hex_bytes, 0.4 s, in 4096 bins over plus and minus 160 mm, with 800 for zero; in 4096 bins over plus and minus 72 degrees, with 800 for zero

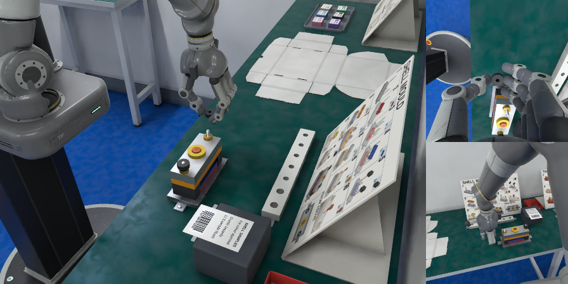R -36 568 867, 5 100 -1, 94 -6 -35, 24, tips 0 -23 175, 30 18 177, 0 24 178, -30 21 177. Camera 670, -3 61 79, 100 5 0

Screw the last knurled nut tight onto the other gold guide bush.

73D85260B8088313E1F0A80080080280080C80A80080E809800800800
